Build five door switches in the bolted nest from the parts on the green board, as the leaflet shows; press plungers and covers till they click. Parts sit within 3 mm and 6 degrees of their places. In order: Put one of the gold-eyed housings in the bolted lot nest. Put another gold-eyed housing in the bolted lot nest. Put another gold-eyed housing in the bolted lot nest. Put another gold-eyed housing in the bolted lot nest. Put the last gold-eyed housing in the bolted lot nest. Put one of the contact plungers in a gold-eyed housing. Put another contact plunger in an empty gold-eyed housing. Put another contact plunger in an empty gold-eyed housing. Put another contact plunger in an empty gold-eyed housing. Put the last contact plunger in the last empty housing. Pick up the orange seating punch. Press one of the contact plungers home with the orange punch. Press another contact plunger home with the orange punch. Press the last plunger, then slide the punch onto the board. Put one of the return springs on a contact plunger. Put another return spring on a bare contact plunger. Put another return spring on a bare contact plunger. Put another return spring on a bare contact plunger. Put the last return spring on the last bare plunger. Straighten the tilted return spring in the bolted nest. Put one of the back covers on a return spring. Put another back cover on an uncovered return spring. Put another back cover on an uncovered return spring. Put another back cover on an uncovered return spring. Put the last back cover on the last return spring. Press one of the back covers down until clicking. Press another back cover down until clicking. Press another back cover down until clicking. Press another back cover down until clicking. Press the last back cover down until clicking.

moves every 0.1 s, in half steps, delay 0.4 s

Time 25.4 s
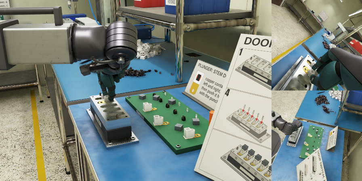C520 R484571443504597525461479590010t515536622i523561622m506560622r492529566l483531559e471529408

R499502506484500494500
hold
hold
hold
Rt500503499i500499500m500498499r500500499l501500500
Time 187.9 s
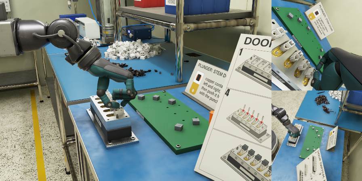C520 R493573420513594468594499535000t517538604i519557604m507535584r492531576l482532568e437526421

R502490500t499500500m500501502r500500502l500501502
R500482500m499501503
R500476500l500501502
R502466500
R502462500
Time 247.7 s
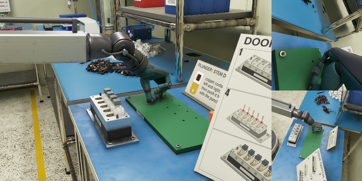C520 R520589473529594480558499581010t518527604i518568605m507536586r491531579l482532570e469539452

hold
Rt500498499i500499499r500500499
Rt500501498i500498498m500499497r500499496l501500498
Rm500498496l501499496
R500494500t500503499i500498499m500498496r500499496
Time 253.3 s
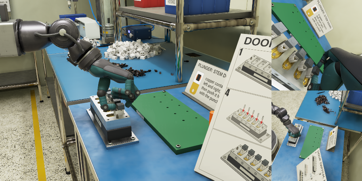C520 R493574420512593466596498529007t518528604i518566605m507534579r492530572l482530563e437527423

R500482504502500502500t500501500i500498500m500501502r500500502l500500504
R491484529510498505500t499505500i500495499
R480486560518496506500
R474490578525496508500i501495499
R472494586531494511500t500502500i501495499
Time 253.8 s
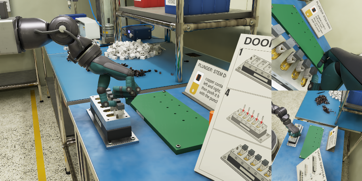C520 R493572420512593466596498529007t518529604i518567605m506536586r492531576l482532568e437526423

R472500586531494513500i501495499
R474504582529494513500t500502500i500496499
R480508566523496510500t500503500i500496499
R485508549518496506500t500504500i500496499
R491506527510498503500t500504500
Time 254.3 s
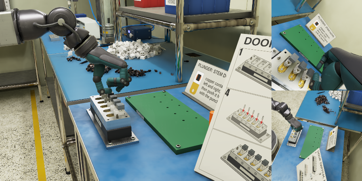C520 R487569438506599485595499532000t517535604i519559604m506536587r492531578l482532571e435521428

R497502510t500503500i500498500
Rt500503500
Rt500503500
hold
R502506498t500503499i500499499
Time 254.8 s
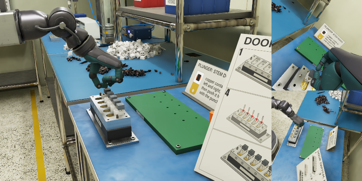C520 R482571451501600499594500535000t517539604i520554603m506536587r492531578l482532571e433522433

R502514498
R502520500t501500498i501497498m500499499r500500499l501500499
R502520500m500498496r500499496l501500497
R502524500t501500499i501497498l502499496
R502526500m500498496r500499496l502499496
R502524500m501498496r500499496l501499496
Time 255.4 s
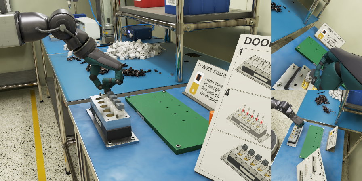C520 R482572451501600500594499535000t517542603i520554603m506536587r492531578l482532571e434523433

R502520500m501499496r500499496l501500497
R502510500m500499496r500499496l501500498
R502500500m500500497r500499496l501500498
R502490500
R502484498m500500498
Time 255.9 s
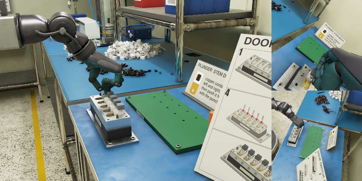C520 R482573451501600500594499534000t517542599i521552599m507533581r492530573l483531565e434525433

R505484486r499500498
R511492473
R513498465m500500499
R513502467r500501498l501501500
R510508477
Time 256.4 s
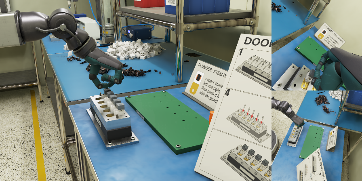C520 R483571451500600500594500535000t517541602i521552601m507533576r492529569l483530562e434523433

R507514491
R502518496t501501500i500499500m500500501r500500499l501500501
R500520498m500500502r499500500l501500502
R500522500t501502500i500498499
R502526500
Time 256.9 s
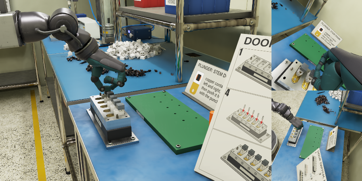C520 R485571444500600500594500535000t517541602i521552601m507533575r492530568l483531561e436523427

Rm500500499r500500498l501500500
hold
R504510500
R502500500
R502490500
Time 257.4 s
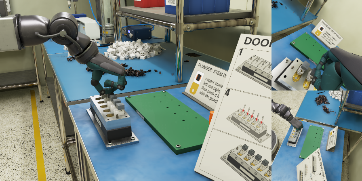C520 R485573444501600500594499535000t517542600i521552599m507533577r492530569l483531562e436525427

R502484496m500500499
R505484486t500502500
R511492473
R515498467
R513504467
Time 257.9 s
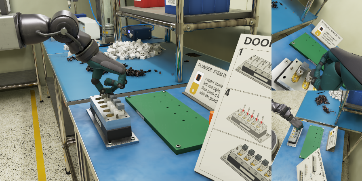C520 R485572444500600500594500535000t518541602i520552602m507533576r492529569l483531561e436524427

R508510477
R505514490
R504518498t501501500m500500501
R502520500r500500499l501500501
R500522500t501502500m500500502r499500500l501500502
